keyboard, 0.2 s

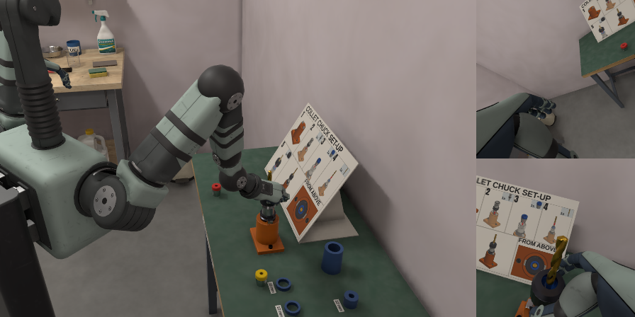R 91 729 1009, 1 82 57, 100 0 -3, 57, tips 13 5 104, 20 74 105, 6 74 105, -9 34 54. L -567 523 1285, 0 100 0, -63 0 -77, 81, tips 13 10 103, 18 -89 104, 3 -89 105, -11 -90 102. Base. Camera 895, 0 51 86, 100 -1 0

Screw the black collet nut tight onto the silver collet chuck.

R> d1 s1 q12 x1
